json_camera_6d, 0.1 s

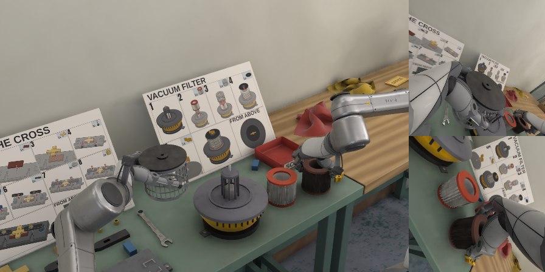R 324 101 1323, 29 59 75, -82 -25 52, 77, tips 11 4 134, 25 96 135, 6 98 135, -11 94 131. L -95 76 1035, 77 3 64, 59 37 -72, 97, tips 9 10 133, 25 -103 136, 7 -103 136, -11 -101 132. Base. Camera 1677, -5 -87 -49
{"right": {"position": [0.324, 0.101, 1.323], "rotation": [-0.497, 0.766, -0.408, -0.817, -0.255, 0.517], "gripper": 0.077, "thumb": [0.011, 0.004, 0.134], "index": [0.025, 0.096, 0.135], "middle": [0.006, 0.098, 0.135], "ring": [-0.011, 0.094, 0.131]}, "left": {"position": [-0.095, 0.076, 1.035], "rotation": [0.262, -0.928, -0.267, 0.587, 0.372, -0.719], "gripper": 0.097, "thumb": [0.009, 0.010, 0.133], "index": [0.025, -0.103, 0.136], "middle": [0.007, -0.103, 0.136], "ring": [-0.011, -0.101, 0.132]}, "base": [0.000, 0.000, 0.000]}

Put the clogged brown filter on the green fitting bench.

{"right": {"position": [0.323, 0.106, 1.326], "rotation": [-0.497, 0.766, -0.408, -0.818, -0.256, 0.516], "gripper": 0.064, "thumb": [0.011, 0.004, 0.135], "index": [0.025, 0.095, 0.135], "middle": [0.006, 0.097, 0.135], "ring": [-0.011, 0.093, 0.131]}, "left": {"position": [-0.095, 0.076, 1.035], "rotation": [0.263, -0.927, -0.266, 0.587, 0.373, -0.719], "gripper": 0.082, "thumb": [0.004, -0.009, 0.136], "index": [0.024, -0.094, 0.137], "middle": [0.007, -0.092, 0.135], "ring": [-0.011, -0.098, 0.132]}, "base": [0.000, 0.000, 0.000]}
